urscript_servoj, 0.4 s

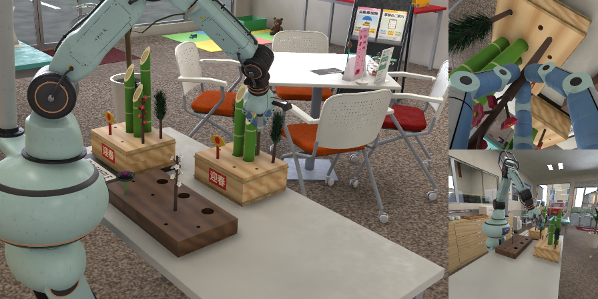R joints 29 32 97 44 44 126, 550 -177 276, 38 31 -87, -92 18 -34, 7, tips 0 -12 146, 9 5 146, -10 6 146. Torso joints 317. Base. Camera -543 -1326 862, 59 71 -39, 78 -63 4
servoj([0.5095, 0.5648, 1.6951, 0.7763, 0.7718, 2.2061])
rq_move(243)
set_thumb([0.000, -0.012, 0.146])
set_index([0.009, 0.005, 0.146])
set_middle([-0.010, 0.006, 0.146])
set_torso([0.317])
set_base([0.000, 0.000, 0.0000])

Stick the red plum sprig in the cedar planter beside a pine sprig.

servoj([0.3823, 0.6110, 1.7741, 0.9140, 0.4691, 2.4018])
rq_move(255)
set_thumb([-0.001, -0.007, 0.144])
set_index([0.007, 0.004, 0.145])
set_middle([-0.003, 0.001, 0.142])
